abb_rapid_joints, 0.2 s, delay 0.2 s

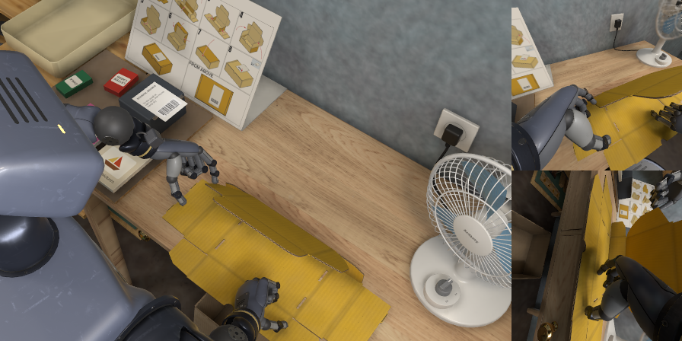R joints 7 41 -71 121 -34 -59 20, 368 -117 13, 58 -36 -73, 55 83 3, 46, tips 10 5 123, 15 89 124, 6 44 75, -10 40 66, -21 39 60. L joints 22 59 -47 125 48 -48 62, 421 130 139, -15 -54 -83, -99 11 10, 47, tips 15 -4 123, 15 -89 124, 6 -44 74, -10 -40 66, -21 -39 60. Torso joints 736. Base. Camera -30 -393 1116, 46 38 -80, 64 -77 1
T_ROB_R: MoveAbsJ [7.3,41.4,-71.0,120.6,-33.8,-59.4,20.5], vmax, fine, tool0;
T_ROB_R: g_MoveTo 46.3;
T_ROB_R: Set_thumb [10.3,5.2,123.3];
T_ROB_R: Set_index [15.0,89.3,124.2];
T_ROB_R: Set_middle [6.1,43.6,74.7];
T_ROB_R: Set_ring [-9.7,39.8,66.3];
T_ROB_R: Set_little [-20.9,38.8,59.9];
T_ROB_L: MoveAbsJ [21.6,58.7,-46.7,125.2,47.9,-47.6,62.4], vmax, fine, tool0;
T_ROB_L: g_MoveTo 47.4;
T_ROB_L: Set_thumb [15.2,-4.0,123.1];
T_ROB_L: Set_index [14.9,-89.2,123.6];
T_ROB_L: Set_middle [6.4,-43.5,74.4];
T_ROB_L: Set_ring [-9.6,-40.1,65.8];
T_ROB_L: Set_little [-21.4,-38.9,59.5];
Set_torso [735.7];
Set_base [0.0,0.0,0.0];

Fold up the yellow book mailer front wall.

T_ROB_R: MoveAbsJ [8.1,40.8,-71.2,119.2,-31.5,-59.6,19.3], vmax, fine, tool0;
T_ROB_R: g_MoveTo 47.8;
T_ROB_R: Set_thumb [13.4,7.1,123.6];
T_ROB_R: Set_index [22.0,95.8,124.3];
T_ROB_R: Set_middle [6.1,43.5,75.0];
T_ROB_R: Set_ring [-9.8,39.9,65.6];
T_ROB_R: Set_little [-20.6,38.8,59.9];
T_ROB_L: MoveAbsJ [17.9,58.4,-50.0,134.2,34.9,-50.9,64.9], vmax, fine, tool0;
T_ROB_L: Set_thumb [15.0,-4.3,122.8];
T_ROB_L: Set_index [14.9,-89.2,124.5];
T_ROB_L: Set_middle [6.5,-43.5,74.4];
T_ROB_L: Set_ring [-9.7,-40.1,65.9];
T_ROB_L: Set_little [-21.1,-38.8,60.0];
Set_torso [734.6];
